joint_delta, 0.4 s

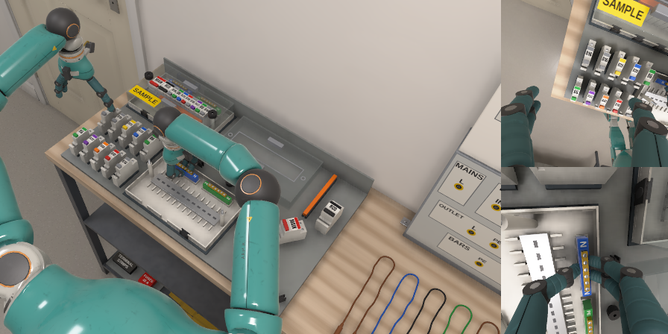R joints 136 18 -95 62 104 -79 88, 561 119 40, 16 -4 -99, 94 -29 16, 7, tips 0 -12 144, 12 11 146, -12 12 145. L joints 133 81 -87 69 -75 104 -72, 574 400 188, 0 0 -100, -1 -100 0, 126, tips 0 75 145, 12 -74 147, -12 -74 147. Torso joints 350. Base. Camera -137 -274 1126, 57 17 -80, 35 -93 6

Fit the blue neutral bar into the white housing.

R499502506498505491495493t500536474i500468481m500470483 L500500500500500500500500
